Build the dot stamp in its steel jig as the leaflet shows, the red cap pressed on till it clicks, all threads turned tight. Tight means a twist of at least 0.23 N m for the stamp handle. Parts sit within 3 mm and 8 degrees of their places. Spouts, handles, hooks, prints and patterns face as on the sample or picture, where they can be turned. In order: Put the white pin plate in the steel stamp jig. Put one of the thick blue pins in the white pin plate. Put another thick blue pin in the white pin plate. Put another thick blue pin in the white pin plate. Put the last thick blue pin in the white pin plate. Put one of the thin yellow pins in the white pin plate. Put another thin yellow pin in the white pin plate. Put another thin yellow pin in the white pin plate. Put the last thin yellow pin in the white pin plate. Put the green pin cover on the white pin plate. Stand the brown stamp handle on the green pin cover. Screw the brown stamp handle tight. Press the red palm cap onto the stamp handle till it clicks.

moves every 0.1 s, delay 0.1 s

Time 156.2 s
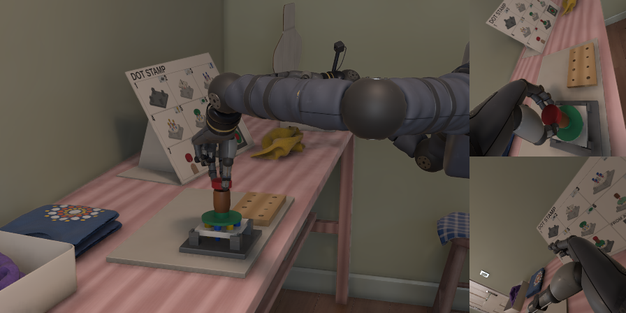C515 R531571721448494415415503552096t515488623i521606624m504606625r487607622l472604602e633621715 L493599587500600501529501404032t515476624i525430625m505429625r490458556l478458551e551546505

hold
L500501499499500499500
L499503498499500498500
L499505499
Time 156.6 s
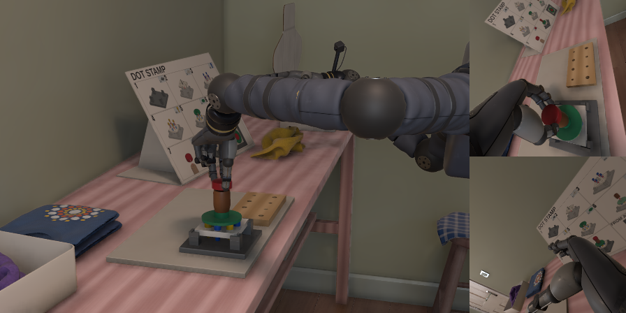C515 R531571721448494415415503552096t515488623i521606624m504606625r487607622l472604602e633621715 L493600586501600500529499404032t515476624i525430625m505429625r490458556l478458551e551546505

L500505500i496523492r500499500
L501504500
L501505500
L500505500
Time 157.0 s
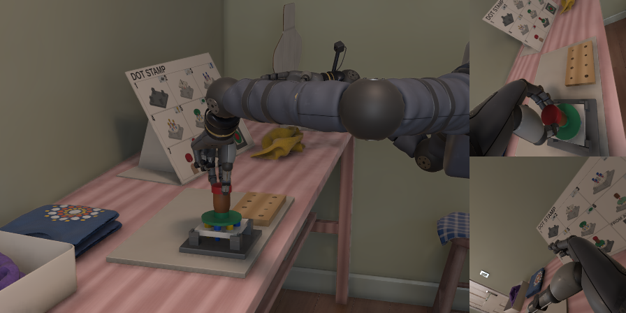C515 R532571721448494415415503552096t515488623i521606624m504606625r487607622l472604602e633621715 L493602586502600500529499404032t515477624i523430625m505430625r490457556l478458551e551547505

L500507499
L500509499
L500511499
L500513499
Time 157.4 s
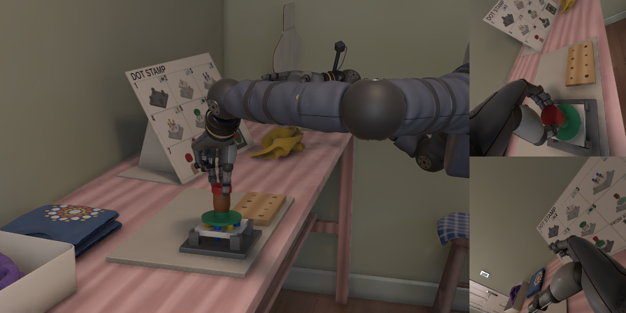C515 R532571721448494415415503552096t515488623i521606624m504606625r487607622l472604602e633621715 L493602586501600500529500404032t515477624i523430625m505430624r490457556l478458551e551547505

L500514499
Lt505458482i498521494m501519493
hold
hold
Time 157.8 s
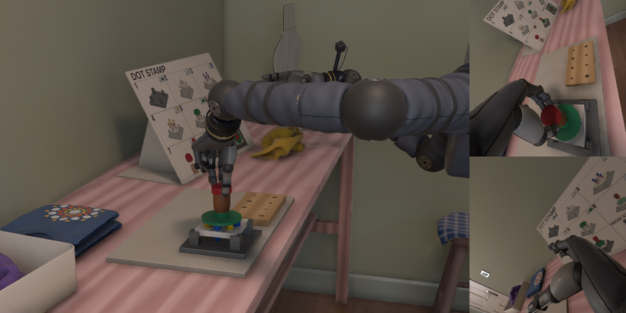C515 R532571721448494415415503552096t515488623i521606624m504606625r487607622l472604602e633621715 L493602587501600501529500404032t515477624i524431625m506430624r490457556l478458551e551547505

L500506498t502477494i499511497m500510497
L500500498t499500500i499500500m499500500
L500499499t500502500i499499500m499499500e500495501
Lt500503500i499498500m499498500e500497500
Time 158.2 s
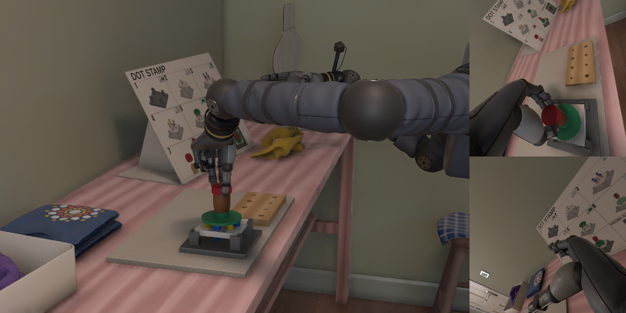C515 R531571721447494415415503552096t515488623i521606624m504606625r487607622l472604602e633622715 L493602586502600500529499404036t515480624i523429625m505428625r490457556l478458551e551547505

Lt500503500i500497500m500497500
L501499499t500508500i500492500m500492500r500501502l500501501
L500493500t500513500i500485500m501485500r500500504l501503503
L500485500500500501500i500489500m501489500r500501504l500501504
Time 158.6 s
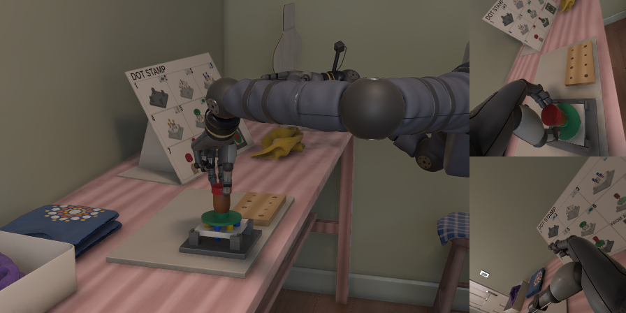C515 R531571721448495415415503552096t515488623i521606624m504606625r487607622l472604602e634621715 L493601586502600500529499404053t515488624i523419625m505419625r490458558l478459552e551546505

L503478500498500505500t500506500r500502506l500501503
L507474500497500510500t500501500r500502505l501501506
L512473499497500514500r500501504
L515475498496500515500
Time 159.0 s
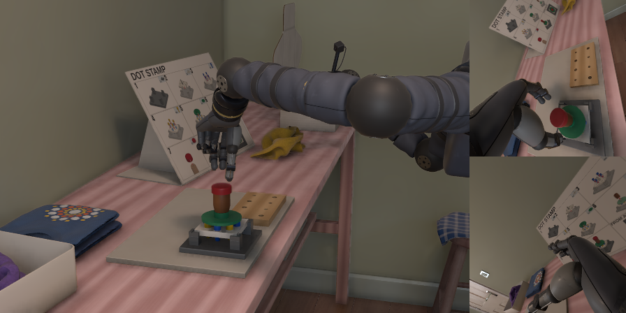C515 R531571721448494415415503552096t515488623i521606624m504606625r487607622l472604602e633621715 L495592586491600497529499404065t515493624i523414625m506414625r490460564l479461557e553545503

L517478498496500514500r500500502l500500501
L517481498496500513500r500500501
L514487498497500510500
L511492498498500506500
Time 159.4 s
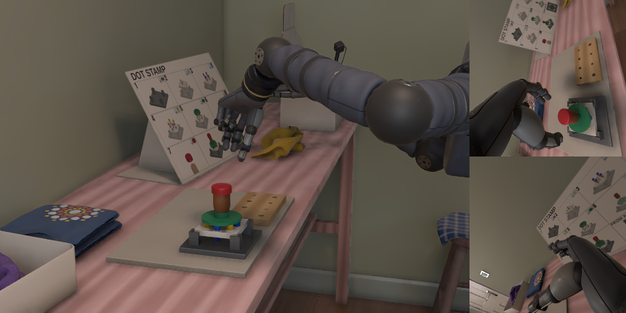C515 R531571721448494415415503552096t515488623i521606624m504606625r487607622l472604602e633621715 L501582585470595491529500404064t515493624i523414625m506414625r490460566l479461559e559547498

L507497499
L502499500500501501500
hold
hold
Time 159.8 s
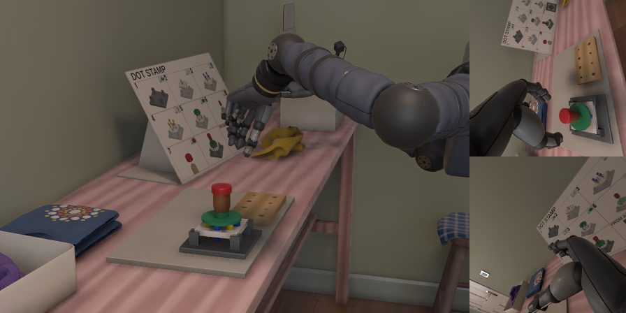C515 R531571721448494415415503552096t515488623i521606624m504606625r487607622l472604602e633621715 L503581584466594490528500404064t515493624i523414625m506414625r490460566l479461559e561548497

hold
hold
hold
hold
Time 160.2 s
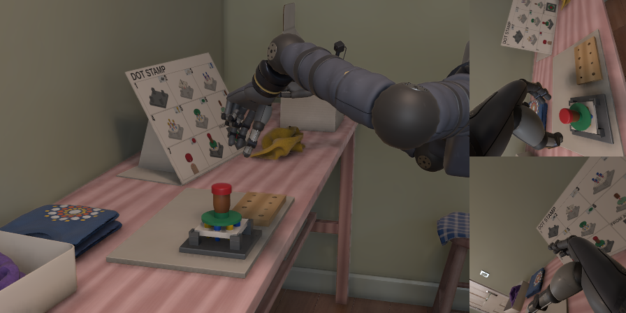C515 R531571721448494415415503552096t515488623i521606624m504606625r487607622l472604602e633621715 L503581584467594490528500404064t515493624i523414625m506414625r490460566l479461559e561548497

hold
hold
hold
hold
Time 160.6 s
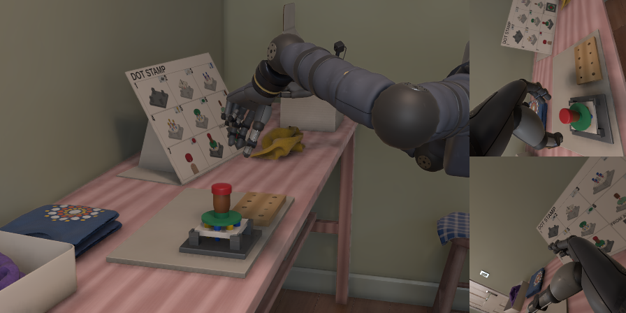C515 R531571721448494415415503552096t515488623i521606624m504606625r487607622l472604602e633621715 L503581584467594490528500404064t515493624i523414625m506414625r490460566l479461559e561548497

done
